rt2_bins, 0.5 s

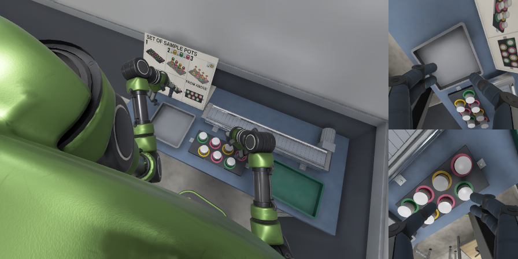R 412 39 139, 0 0 -100, -42 -91 0, 55, tips 0 -36 145, 12 35 146, -12 35 147. L 426 431 203, -1 0 -100, 91 -42 0, 53, tips 0 35 145, 12 -34 147, -12 -35 146. Base. Camera 84 35 928, 36 23 -91, 55 -84 0

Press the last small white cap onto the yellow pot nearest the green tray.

0 120 122 141 128 127 128 144 128 128 128 128 128 128 128 128 128 128 128 128 128 128 128 147 128 128 128 128 128 128 128 128 128 128 128 128
